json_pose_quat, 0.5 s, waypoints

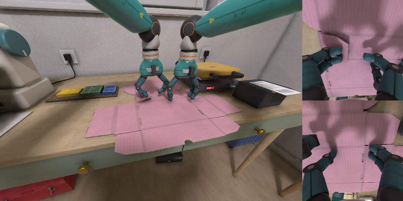R 571 -129 779, 1 -1 -100, 23 -97 1, 80, tips 0 -49 145, 12 48 147, -12 48 147. L 586 -7 781, 3 -6 -100, 23 -97 7, 45, tips 0 32 130, 12 -31 130, -12 -30 131. Base. Head 0 31. Camera 191 0 988, 85 0 -52, 0 -100 0
{"right": {"position": [0.571, -0.129, 0.779], "rotation": [0.005, 0.993, 0.117, 0.004], "gripper": 0.080, "thumb": [0.000, -0.049, 0.145], "index": [0.012, 0.048, 0.147], "middle": [-0.012, 0.048, 0.147]}, "left": {"position": [0.586, -0.007, 0.781], "rotation": [0.032, 0.992, 0.119, 0.010], "gripper": 0.045, "thumb": [0.000, 0.032, 0.130], "index": [0.012, -0.031, 0.130], "middle": [-0.012, -0.030, 0.131]}, "base": [0.000, 0.000, 0.000], "head": [0.002, 0.548]}

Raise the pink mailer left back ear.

{"right": {"position": [0.570, -0.129, 0.766], "rotation": [0.002, 0.994, 0.113, -0.002], "gripper": 0.085, "thumb": [0.000, -0.051, 0.146], "index": [0.012, 0.050, 0.147], "middle": [-0.012, 0.049, 0.147]}, "left": {"position": [0.576, 0.045, 0.787], "rotation": [0.032, 0.992, 0.119, 0.009], "gripper": 0.028, "thumb": [0.000, 0.023, 0.130], "index": [0.012, -0.021, 0.131], "middle": [-0.012, -0.021, 0.131]}, "base": [0.000, -0.001, 0.000]}
